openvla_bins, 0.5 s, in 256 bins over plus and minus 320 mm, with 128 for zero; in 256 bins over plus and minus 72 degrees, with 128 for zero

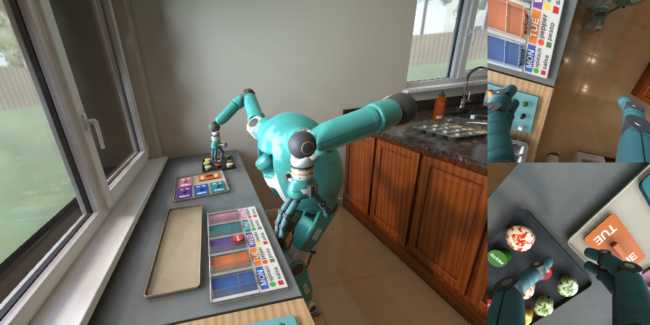R -171 -11 1614, 8 95 31, -47 31 -83, 46, tips 0 -32 146, 12 31 147, -12 31 147. L 175 174 683, 11 94 33, 92 -22 33, 126, tips 0 83 141, 12 -82 142, -12 -82 142. Base. Camera 604, -9 -94 -34

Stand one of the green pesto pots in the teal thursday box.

136 107 183 128 125 128 94 128 128 128 128 128 128 128 128 128 128 128 128 128 128 128 255 128 128 128 128 128 128 128 128 128 128 128 128
